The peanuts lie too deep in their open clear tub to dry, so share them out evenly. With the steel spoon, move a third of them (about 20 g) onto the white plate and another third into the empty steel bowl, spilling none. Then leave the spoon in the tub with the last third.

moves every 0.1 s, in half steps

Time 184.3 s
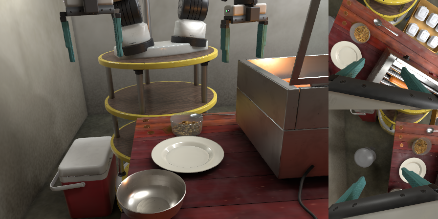C520 R454528423500600500594500535110e447416499 L557539450500600500594500535110e552420523

R500498502 L500498502500500500460
L498488506500504500460
L496472510502512498460
L489464518504522496460
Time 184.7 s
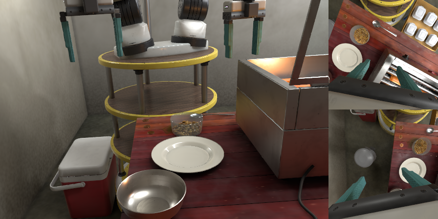C520 R454528423500600500594500535110e447416499 L556536451501600501595499531080e552419524

L485470525506532496460
L481478531508540496470
L481482531508544494500
L479484533508546494500
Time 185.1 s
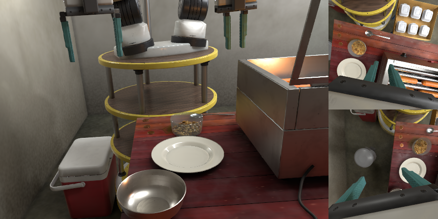C520 R454528423500600500594500535110e447416499 L552531457506600506600494499032e551416528

L479488533508546494500
L481492533508546494500
L479496533510546494500
L479502531510546494500
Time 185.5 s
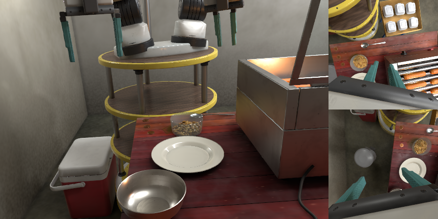C520 R454528423500600500594500535110e447416499 L547529464513599509593491464032e549414531

L479506531508546494500
L481512533508546494500
L481516531508546494500
L479522529508546496500
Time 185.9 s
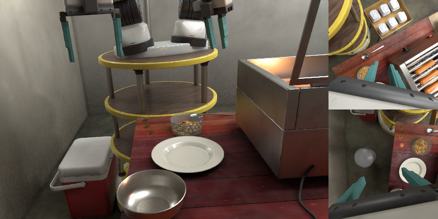C520 R454528423500600500594500535110e447416499 L542533470520597509574491433032e546413532

L479528531508544496500
L481534533508544494500
L481540531508546494500
L479544529508546494500
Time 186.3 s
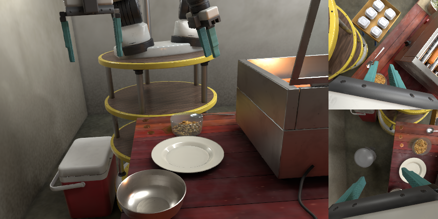C520 R454528423500600500594500535110e447416499 L538540476526596508550494414032e544414531

L479550529508546494500
L479556529508544494500
L481562529508542496500
L487574525506536496500
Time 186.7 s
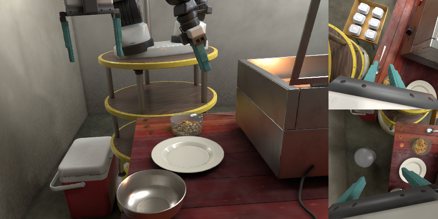C520 R454528423500600500594500535110e447416499 L533554482533594504514499401032e540417524

L495588518504524496500
L502598510502514498500
L508606504
L510600504
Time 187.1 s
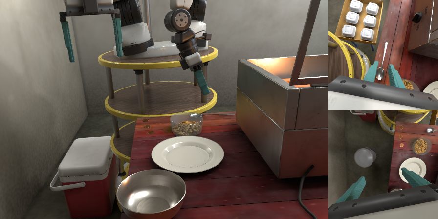C520 R454528423500600500594500535110e447416499 L534577484535594503505501400032e532429509

L506586502
R502498504 L504556502
L502522504
hold
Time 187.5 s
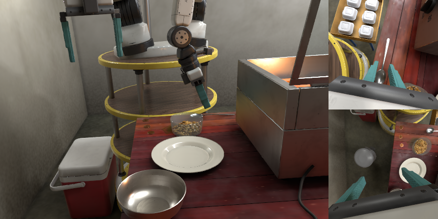C520 R454528423500600500594500535110e447416499 L534587484534594502506500400032e527438500

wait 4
L502498502
hold
hold
L502500502500500500495
L504506502
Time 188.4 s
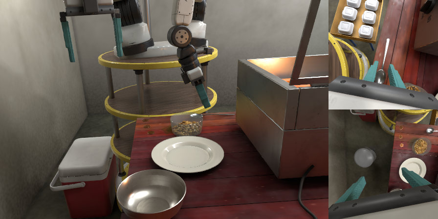C520 R454528423500600500594500535110e447416499 L534586484534594502506500400032e527438501

L506514502
L506524502
L508532502
L508532502
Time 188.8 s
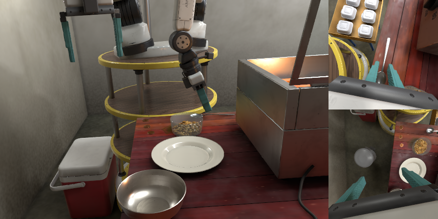C520 R454528423500600500594500535110e447416499 L535591484534594502506501400027e526442498

L506528500
L504520502
L504512502
hold
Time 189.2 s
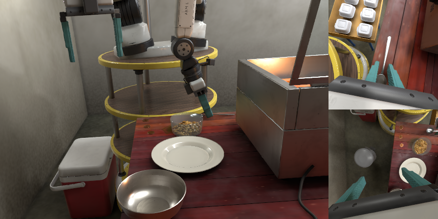C520 R454528423500600500594500535110e447416499 L537596484534594502506500400027e524446495

L500500502
L500500502498500502473
hold
L500498502500502500500
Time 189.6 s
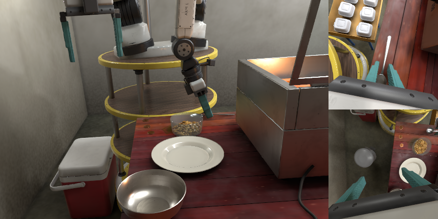C520 R454528423500600500594500535110e447416499 L537597484534594502506500400027e523446495

hold
L502498502500500500500
hold
hold
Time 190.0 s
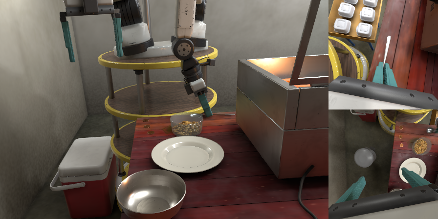C520 R454528423500600500594500535110e447416499 L537597484534594502505500400005e524446495

hold
R504500502502504498460 L500490500
R506500500504510496460 L498476498
R510504500508520494460 L498458494
R514506501510526492500 L498446490500496500500
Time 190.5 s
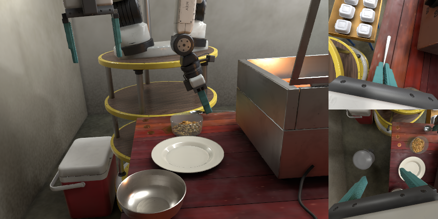C520 R455528422502600503595497530100e447417497 L536593484534594502505500400005e526442498

R518506499512530492460 L495446482502484498500
R518506499512532490462 L491452476504472496500
R520506497512532490500 L487464467506458494500
R518508497514532491500 L485474463506444494500
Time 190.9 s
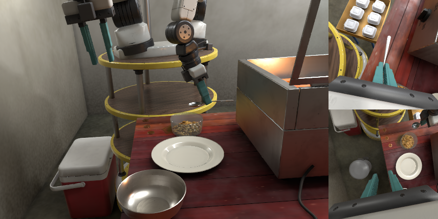C520 R459530422511599512599488503032e447421491 L534581477535593511525502403005e533438500

R518508497514532491500 L483480463506438494500
R518506499514532491500 L484480461506438494500
R518504499512532490500 L482482461508436492500
R520506497512532490500 L480482459508436492500
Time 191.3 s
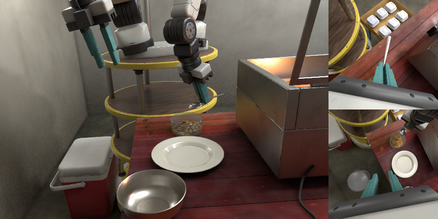C520 R463532420522596518596483478032e447425486 L530577468529590532567505426005e535446495

R520506497514534489500 L480480459506438492500
R518506497514534489500 L482480459506438494500
R518506497512532490500 L480480457506436494500
R520506495512532490500 L480480457508436494500
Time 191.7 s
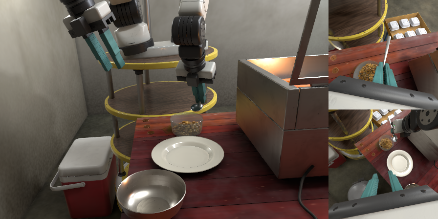C520 R467534419534592521585479452032e446429482 L526573458514587548594503466005e536455489

R518506495514532491500 L478480457508438494500
R518506495514532491500 L476482455508438496500
R518504495512532490500 L476482455508436500500
R518504495512532490500 L478480455506436504500
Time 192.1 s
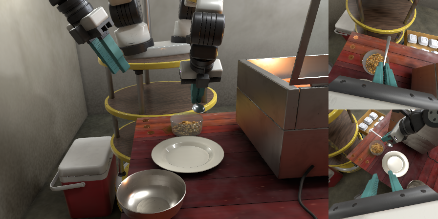C520 R471535417544587521572480433032e444432480 L521569449495583555600501508005e538466485

R518506495512532490500 L476480453506438506500
R518506495512532490500 L474480451506438508500
R518506495514532491500 L474480449506436508500
R518504495514532491500 L476480449506436508500
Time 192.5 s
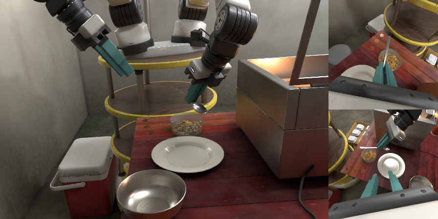C520 R475537415556581517549484414032e443434478 L514564437462579548581504558005e545472484

R518506493512532490500 L476480447506436508500
R518506493512532488500 L476478447506436508500
R518506493512532488500 L478478445506436508500
R516504493512532490500 L478478445506436508500
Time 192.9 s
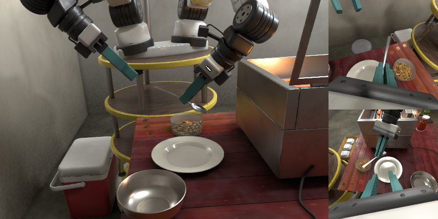C520 R478539414565575512529490405032e441435477 L510561426441575531549504587005e551471485

R516504493512532492500 L480480447506440508500
R516504495512530492500 L484480451506444506500
R512502494508522492500 L489486464504456504500
R508500498506514496500 L493490478502472504500
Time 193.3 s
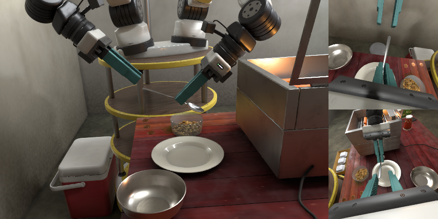C520 R482540411571570502504499400032e440435478 L506556413429570503505500600005e555465488

R504500500502506498500 L496494490500488502500
hold
R500498502500500500500
L500500504500500500500
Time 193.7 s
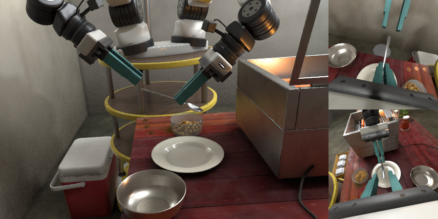C520 R482540411572569501502500400032e440436478 L505556411428570499499500600005e555464489

hold
L502498504
hold
R502498506
R502496506 L502498506
hold
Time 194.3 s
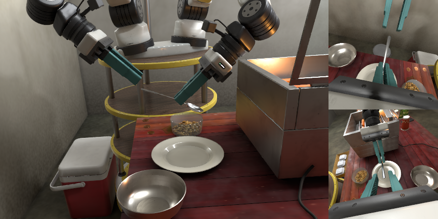C520 R482540411572569501502500400032e440435478 L505556412428570499499500600005e555464489

hold
L500496502
hold
R504502504500500500495
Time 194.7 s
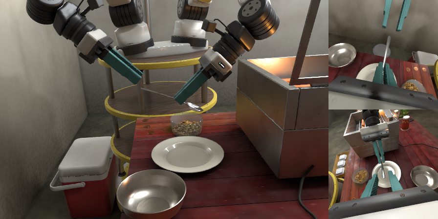C520 R482540411572569501502500400032e440435478 L505556412428570499499500600005e555463489

R508506504
R514514503
R518524503500502500500
R522528503
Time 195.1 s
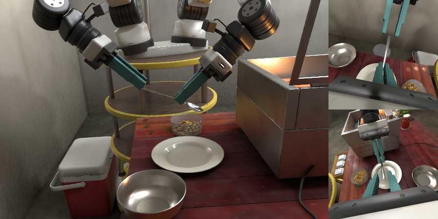C520 R485545412572569501501501400027e440437476 L505556412428570499499500600005e555463489

R526526505
R524524503502500500500
R522520503
R518516503
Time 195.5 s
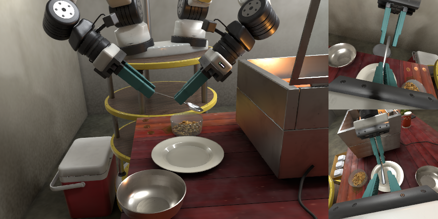C520 R490550412572569502501502400027e442440474 L505556412428570499499500600005e555463489

R514510503
R508504502
hold
hold
R502498502498500500473
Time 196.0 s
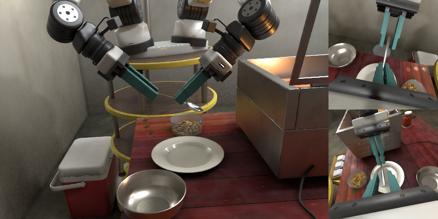C520 R491551412572569502501502400027e443440473 L505556412428570499499500600005e555463489

hold
hold
hold
hold
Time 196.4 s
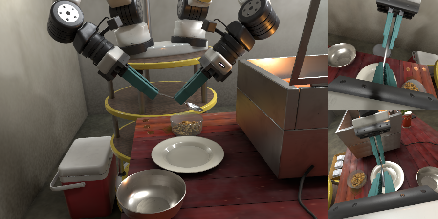C520 R492551412572569501501501400010e443440473 L505556412428570499499500600005e555463489

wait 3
L502500502500500500521
hold
hold
R500496504 L502498504
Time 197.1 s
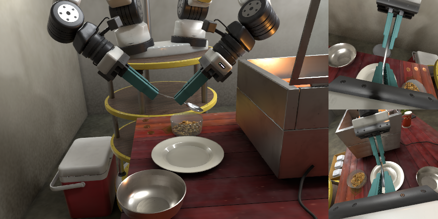C520 R492551412572569501501501400010e443440473 L505556412428570499499500600018e555464489

hold
hold
L502494502
L506486502
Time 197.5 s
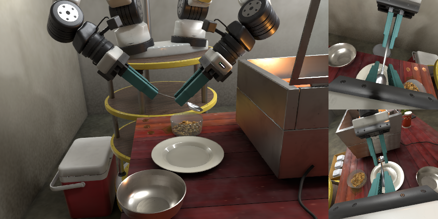C520 R491551412572569501501501400010e442440473 L505556412428570499499500600026e555463489

L514478505498500500500
L522470507496504498500
L525470513492510494500
L523480521484516489500
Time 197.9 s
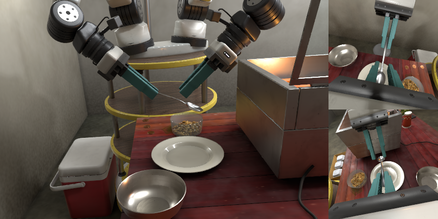C520 R491551412572569501501501400010e442440473 L509550413430571500502503600026e556459491

L519490531479522485500e507466518
L517498537477526481500
L515500537475530479500
L513500537473530479500
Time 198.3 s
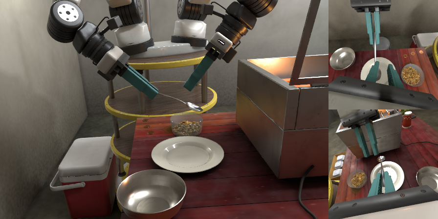C520 R491551412572569501501501400010e442440473 L513550420440580499523518596026e557449496

L515500537473530481500
L515500537473530481500
L517502537473530479500
L515504537475530479500
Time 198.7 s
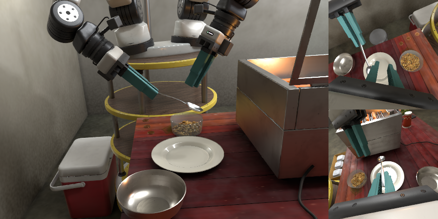C520 R491551412572569501501501400010e443440473 L516550427452587494547532582026e556439504

L515508535475528479500
L515514533473528479500
L513520531473530481500
L513524531473530481500
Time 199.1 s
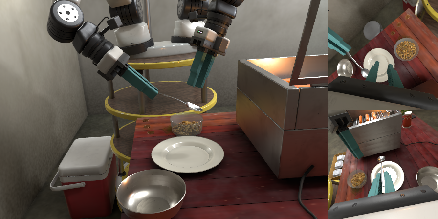C520 R491551412572569501501501400010e443440473 L519554434463592485569538562026e555432510

L513526531473530479500
L513526531473528479500
L513526531475528479500
L513524529475530479500
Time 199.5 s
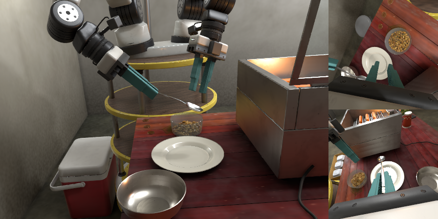C520 R491551412572569501501501400010e443440473 L521560440473592473586536537026e555429513

L513524529473530481500
L513526529473528481500
L513526529473528479500
L511526530473530479500
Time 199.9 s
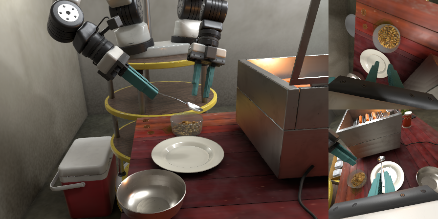C520 R491551412572569501501501400010e443440473 L524565446480589459596526510026e554428514

L509526528475528481500
L509528526477526483500
L507534520481520485500
L505542514488512492500
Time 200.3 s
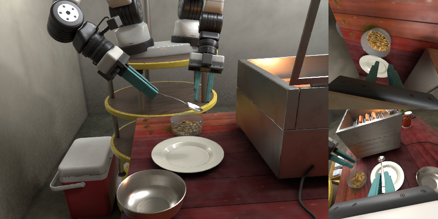C520 R491551412572569501501501400010e443440473 L526571451482584449598514489026e551431509

L502540508494506496500
L504532504
L502520502
hold
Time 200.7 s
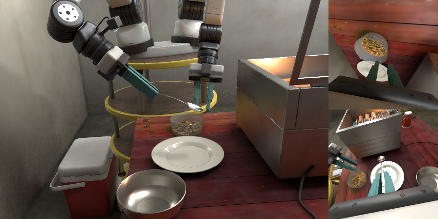C520 R491551412572569501501501400010e443440473 L526579452482583447598511484026e551438503

hold
hold
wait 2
L500500500
hold
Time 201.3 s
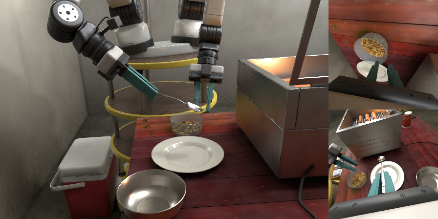C520 R491551412572569501501501400010e443440473 L526580452482583447598511484026e551438503

hold
L500498502
hold
L500500502498500500497
L500506502
L500514502
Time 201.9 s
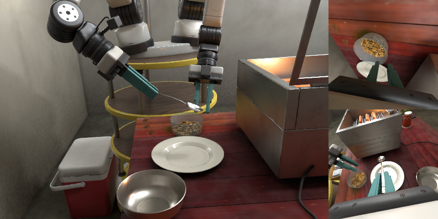C520 R491551412572569501501501400010e443440473 L526581452483582446598510484023e551439502

L502524502500500500497
L502530500
L500530500
L500526502
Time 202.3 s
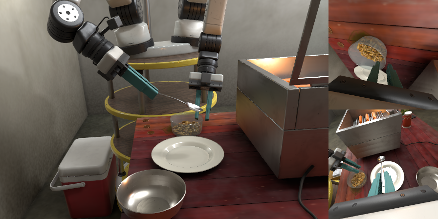C520 R491551412572569501501501400010e443440473 L526587451483582446598510484022e551444498

L502518504
L502510502
L500506502
hold
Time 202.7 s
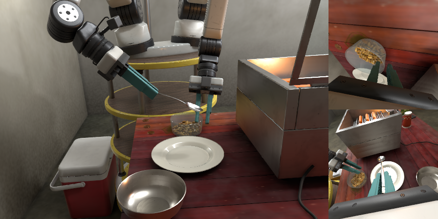C520 R491551412572569501501501400010e443440473 L526590452483582446598510484022e551447496

hold
L500498502500500500497
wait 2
L502498502
L502498502500500500497
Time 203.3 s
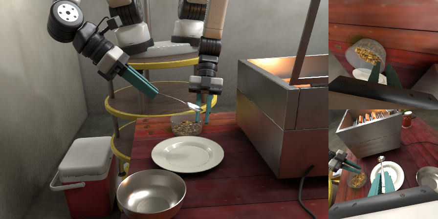C520 R491551412572569501501501400010e443440473 L526590452483582446598510484016e551447496

hold
L500498502500500500497
hold
L500498502500500500497
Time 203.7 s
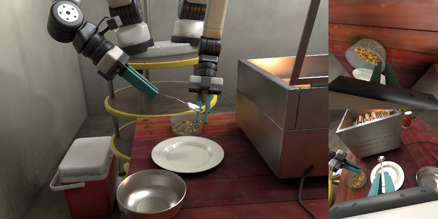C520 R491551412572569501501501400010e443440473 L526590452483583446598510484010e551447496

hold
L502500502500500500497
hold
L502500502500500500497
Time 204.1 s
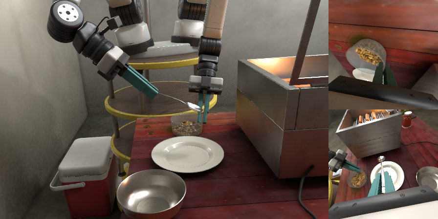C520 R491551412572569501501501400010e443440473 L526590452483583446598510484006e551447496

hold
hold
L500500502500500500507
hold
hold
